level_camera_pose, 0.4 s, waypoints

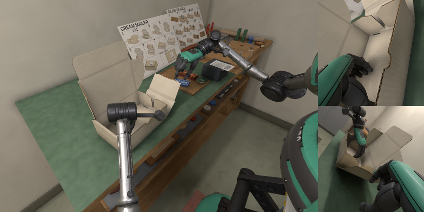R 97 366 630, -40 90 -17, -75 -42 -51, 31, tips 15 13 124, 15 75 126, 6 44 74, -10 40 66, -21 39 60. L -121 460 393, -15 99 0, 11 2 -99, 70, tips 13 -2 124, 20 -86 125, 4 -88 125, -12 -89 121, -28 -91 108. Base. Camera 477, -1 65 76, 100 1 0
R524592408460590483425458449031t500500500i500500500m500500500r500500500l500500500 L470615348485599500511502401070t500500500i500500500m500500500r500500500l500500500 B500500500

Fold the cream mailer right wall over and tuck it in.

R524594406461590483425458449021t500507500i500495500 L469620347485599498511500401067t502497501i501499500r500499500l500499500
